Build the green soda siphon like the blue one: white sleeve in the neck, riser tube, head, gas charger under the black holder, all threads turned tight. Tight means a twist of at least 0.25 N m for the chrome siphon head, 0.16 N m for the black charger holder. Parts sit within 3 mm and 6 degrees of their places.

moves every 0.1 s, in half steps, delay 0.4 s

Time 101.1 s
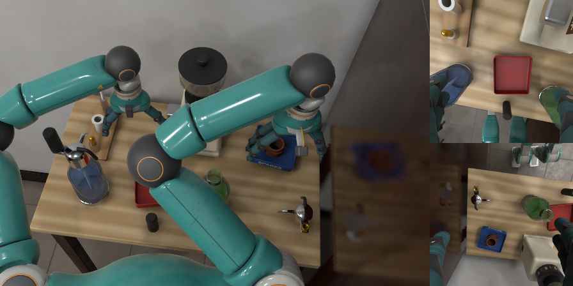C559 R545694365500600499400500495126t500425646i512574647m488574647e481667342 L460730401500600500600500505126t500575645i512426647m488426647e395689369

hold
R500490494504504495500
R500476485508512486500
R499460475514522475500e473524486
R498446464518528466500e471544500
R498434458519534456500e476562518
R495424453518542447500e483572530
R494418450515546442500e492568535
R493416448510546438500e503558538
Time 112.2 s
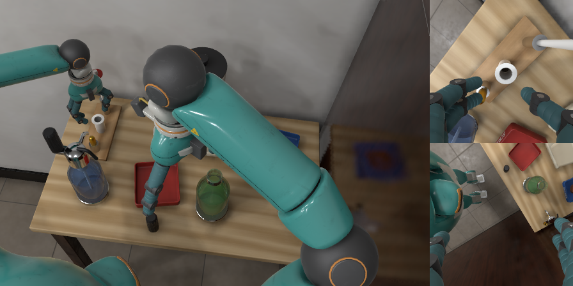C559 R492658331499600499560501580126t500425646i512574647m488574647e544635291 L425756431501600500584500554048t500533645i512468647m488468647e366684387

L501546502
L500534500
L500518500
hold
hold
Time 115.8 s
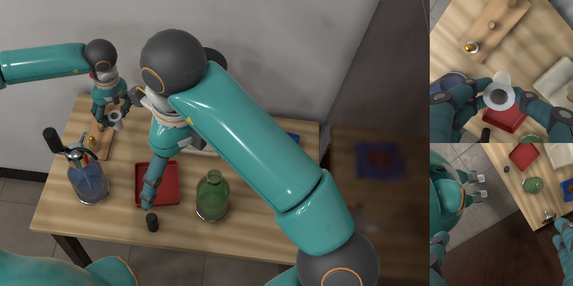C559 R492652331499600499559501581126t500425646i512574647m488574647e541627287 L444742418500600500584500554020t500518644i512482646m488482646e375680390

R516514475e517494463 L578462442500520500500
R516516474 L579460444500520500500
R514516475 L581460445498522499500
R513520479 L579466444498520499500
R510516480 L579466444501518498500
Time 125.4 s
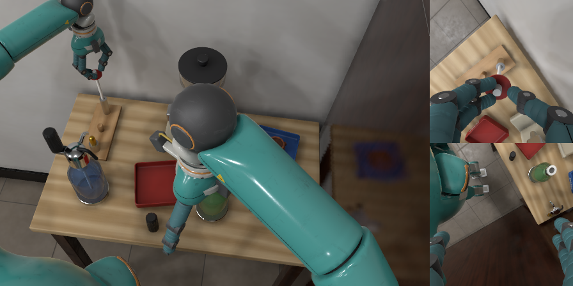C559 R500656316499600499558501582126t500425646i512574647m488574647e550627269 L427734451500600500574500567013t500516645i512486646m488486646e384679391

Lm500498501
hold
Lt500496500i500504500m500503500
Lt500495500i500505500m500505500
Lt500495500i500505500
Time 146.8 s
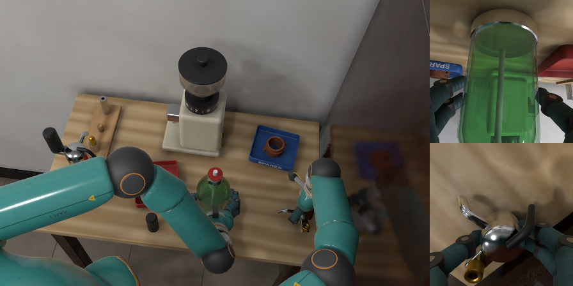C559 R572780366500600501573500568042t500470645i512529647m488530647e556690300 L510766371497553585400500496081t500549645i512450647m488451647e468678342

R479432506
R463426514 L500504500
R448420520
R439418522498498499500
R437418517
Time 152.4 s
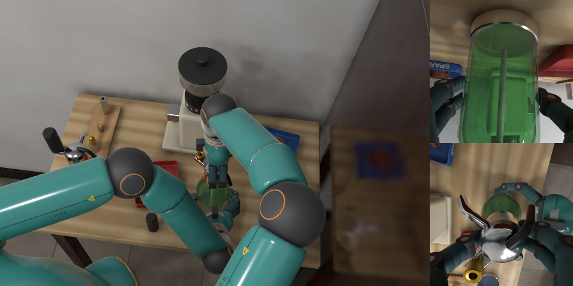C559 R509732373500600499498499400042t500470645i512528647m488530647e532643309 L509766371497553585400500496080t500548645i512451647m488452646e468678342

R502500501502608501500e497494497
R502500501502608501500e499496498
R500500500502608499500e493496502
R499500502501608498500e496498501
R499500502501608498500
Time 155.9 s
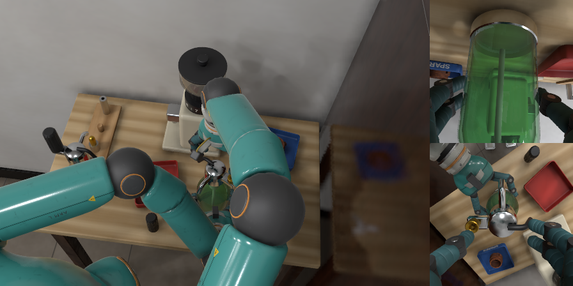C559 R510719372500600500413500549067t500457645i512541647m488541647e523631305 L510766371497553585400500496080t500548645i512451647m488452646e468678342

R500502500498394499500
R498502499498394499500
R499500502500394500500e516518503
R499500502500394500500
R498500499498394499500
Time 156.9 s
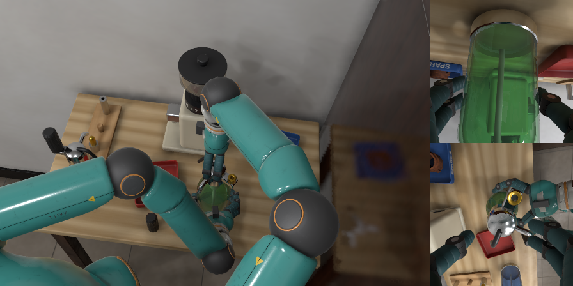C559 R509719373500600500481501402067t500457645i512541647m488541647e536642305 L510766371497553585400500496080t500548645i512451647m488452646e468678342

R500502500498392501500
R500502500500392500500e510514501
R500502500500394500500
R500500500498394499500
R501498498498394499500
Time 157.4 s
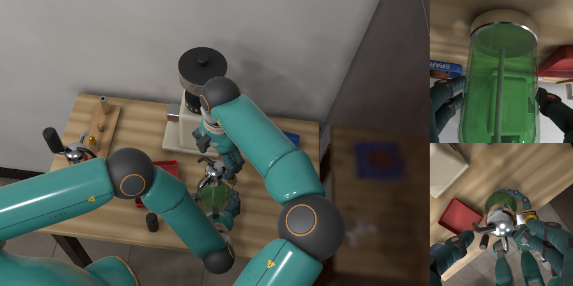C559 R509719373500600500578500438067t500457645i512541647m488541647e540648306 L510766371497553585400500496080t500548645i512451647m488452646e468678342

R501500498500394500500e506512502
R500500500500394500500
R500502500498392499500
R500504500498392499500
R502502501498396501500
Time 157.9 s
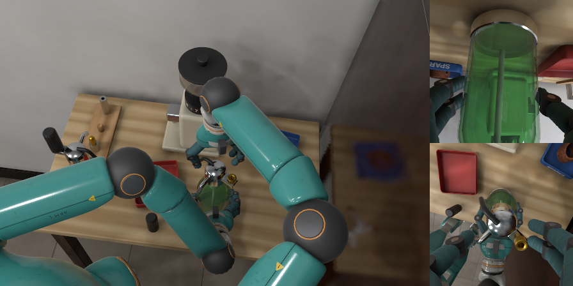C559 R509719372500600500595500532067t500457645i512541647m488541647e543653306 L510766371497553585400500496080t500548645i512451647m488452646e468678342

R502500501498412499500e502508501
R500504500498430499500
R500518500500452500500
R502540501500470500500
R502550501500482500500
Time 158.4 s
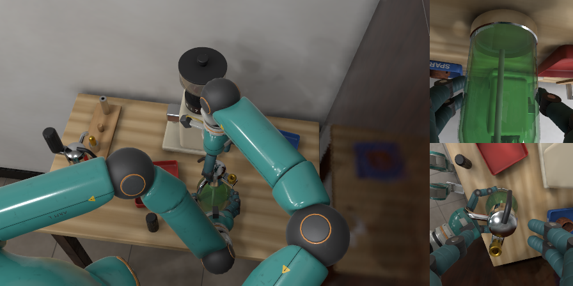C559 R509719372500600500534499594067t500457646i512541647m488541647e545658307 L510766371497553585400500496080t500548645i512451647m488452646e468678342

R500552500500490500500
R499542502500494500500
R499526502
R500512500
hold
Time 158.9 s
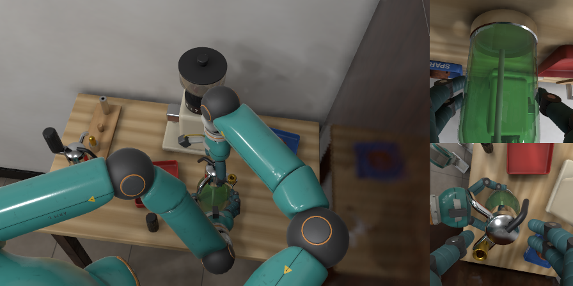C559 R509726372500600500483500599067t500457645i512541647m488541647e546662307 L510766371497553585400500496080t500548645i512451647m488452646e468678342

hold
hold
Rt500505500i500495500m500495500
hold
Rt500505500i500495500m500495500
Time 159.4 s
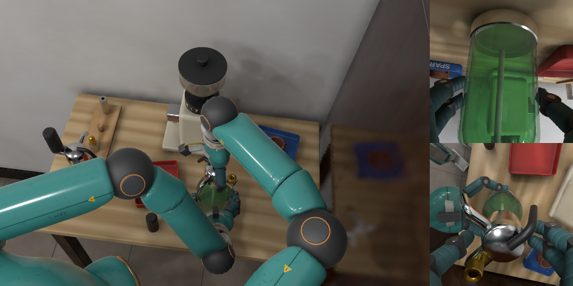C559 R509733372500600500480500598067t500457645i512541647m488541647e546666308 L510766371497553585400500496080t500548645i512451647m488452646e468678342

Rt500505500i500495500m500495500
Rt500505500i500495500m500495500
Rt500505500i500495500m500495500
Rt500505500i500495500m500495500
Rt500505500i500495500m500499500
Rt500505500i500501500m500501500
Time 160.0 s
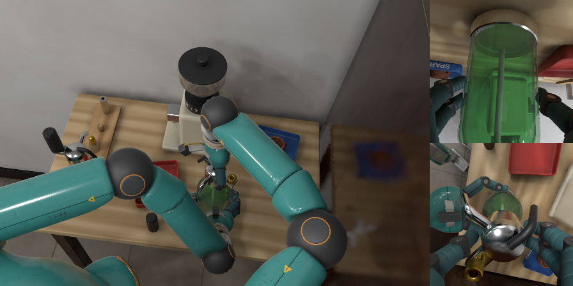C559 R509733372500600500480500598056t500463646i512536647m488536647e547666308 L510766371497553585400500496080t500548645i512451647m488452646e468678342

Rt500504499i500496499m500496499
Rt500514496i500488497m500487497
Rt500523492i500479495m500479495
R499500502500514500500t500526490i500477494m500477494
R500500500500540500500t500526490i500477494m500477494
R500500500500566500500i500478494e496486499
R500500500500588500500
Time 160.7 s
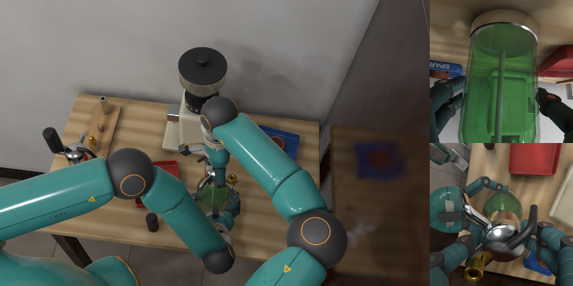C559 R509733372500600500480500598044t500470645i512531647m488532647e547666308 L510766371497553585400500496080t500548645i512451647m488452646e468678342

R499500502502600501500
R501500502502604501500
R502500501502606501500
R502500501500606500500e494482500
R502500501500606500500
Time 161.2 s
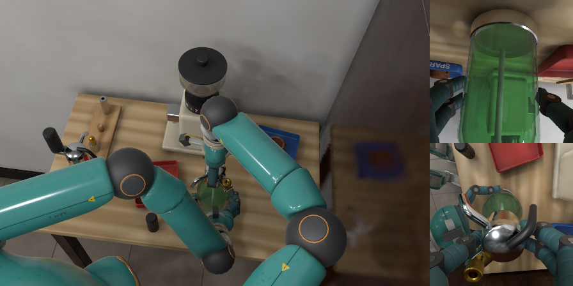C559 R509733372500600500525500597042t500471645i512530646m488531646e546664308 L510766371497553585400500496080t500548645i512451647m488452646e468678342

R502500501500604500500
R502500501502606501500
R502500501502606499500
R502500499500604500500e492482500
R502500499500604500500
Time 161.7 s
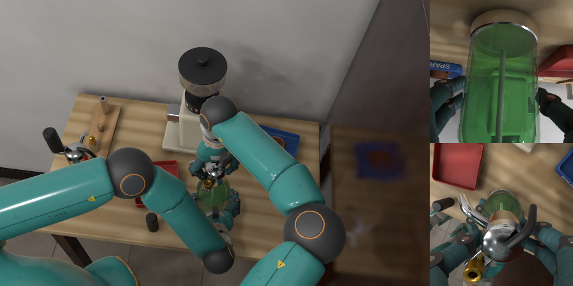C559 R509733372500600500594500533042t500471645i512530646m488530646e544660308 L510766371497553585400500496080t500548645i512451647m488452646e468678342

R502500499500606500500
R502500499500606500500
R502500501500606500500e487478500
R502500499500606500500
R502500499500604500500
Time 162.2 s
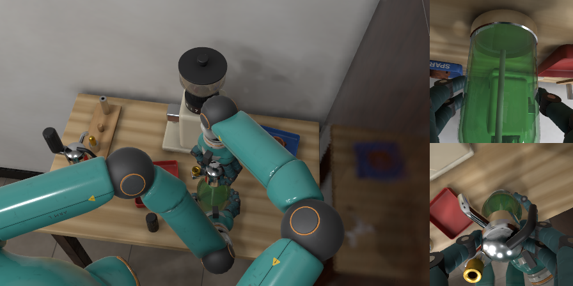C559 R509733373500600500586500448042t500471645i512530646m488530646e543656308 L510766371497553585400500496080t500548645i512451647m488452646e468678342

R501500498500604500500
R502500499501606498500
R501500498501606498500e482474499
R501500498502604501500
R501500498502604501500
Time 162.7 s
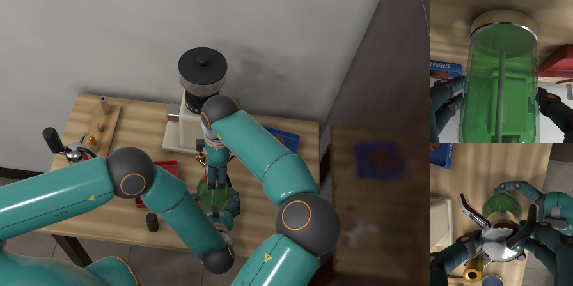C559 R509733373500600500494500400042t500471645i512529646m488530646e540652308 L510766371497553585400500496080t500548645i512451647m488452646e468678342

R501500498502604501500
R500498500500606500500
R501498498500606500500e472474502
R500498500502604499500
R498498499502604499500
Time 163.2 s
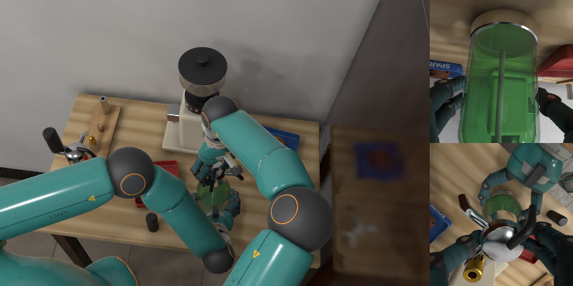C559 R510733373500600500414500449042t500471645i512529646m488530646e536646308 L510766372497553585400501496080t500548645i512451647m488452646e468678342

R498498499500604500500
R500498500500596500500
R500498500500580500500
R500498500500552500500
R499498502500524500500
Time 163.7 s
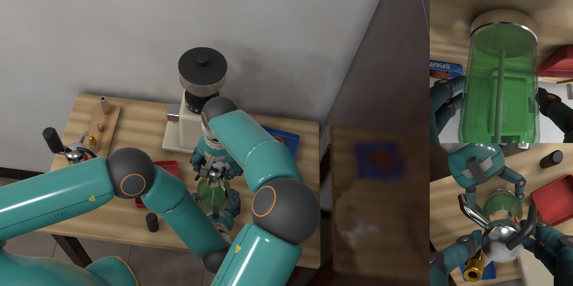C559 R510733372500600500410500543042t500471645i512529646m488530646e529640309 L510766371497553585400500496080t500548645i512451647m488452646e468678342

hold
hold
R499496502t500521494i500484496m500484496
Rt500507498i500494499m500494499
Rt500499500i500501500m500501500
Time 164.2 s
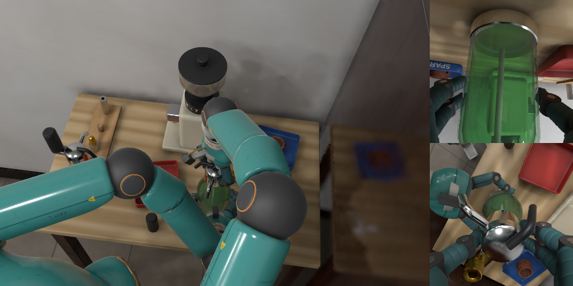C559 R509734372500600500451500587042t500471645i512529646m488530646e525637309 L510766371497553585400500496080t500548645i512451647m488452646e468678342

R500494500t500498500i500502500m500502500
R500492500501498498500t500498500i500504500m500504500
R500488500500496500500t500497500i500504500m500504500
R500472500500494500500t500490500i500510500m500509500
R500452500500492500500
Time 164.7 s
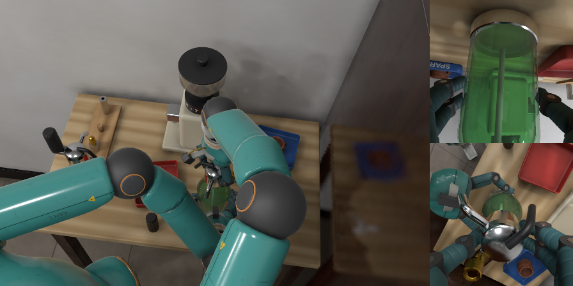C559 R509733372500600500451500587045t500469645i512530647m488531647e524637309 L510766371497553585400500496080t500548645i512451647m488452646e468678342

R500446500500486500500i500506500
R500452500498480499500
R500472500498464499500
R500490500500444500500
R502500501500420500500
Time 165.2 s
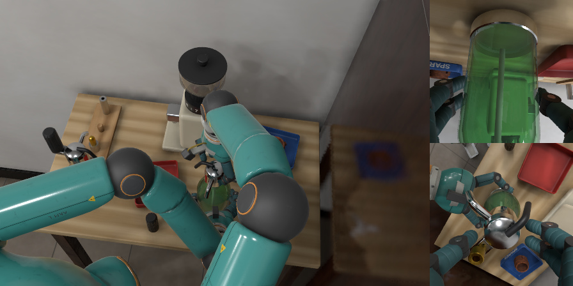C559 R509728372500600500448500585059t500462646i512537647m488538647e524634307 L510766371497553585400500496080t500548645i512451647m488452646e468678342

R501502502498402499500
R501502502498396499500
R502500501498394499500
R500500500498394499500
R499502502498394499500
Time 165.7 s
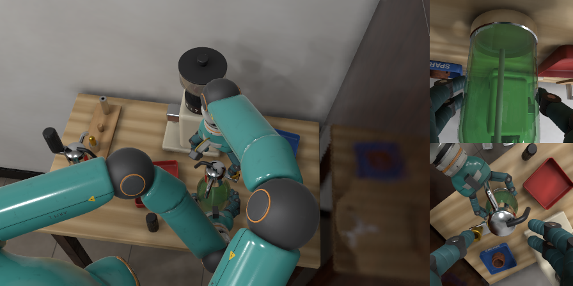C559 R509719372500600501421500561067t500457645i512541647m488541647e528634305 L510766371497553585400500496080t500548645i512451647m488452646e468678342

R499502502498394499500e514518502
R499500502500394500500
R499500502500394500500
R500502500498394499500
R500502500498394499500
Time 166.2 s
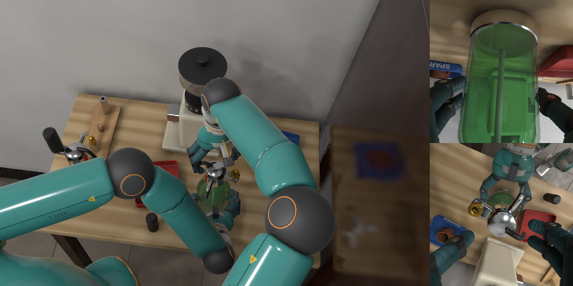C559 R509720372500600500409500459067t500457645i512541647m488541647e535641305 L510766371497553585400500496080t500548645i512451647m488452646e468678342

R500500500498394499500
R498502499498394499500e510516501
R498500499498394499500
R499500502500394500500
R500500500499394502500
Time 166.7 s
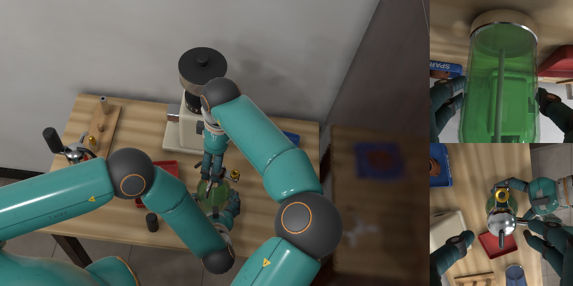C559 R509720373500600500475500403067t500457645i512541647m488541647e539646306 L510766371497553585400500496080t500548645i512451647m488452646e468678342

R500502500498394499500e505514504
R500502500498394499500
R498500499498394499500
R500500500498394499500
R500502500500394500500
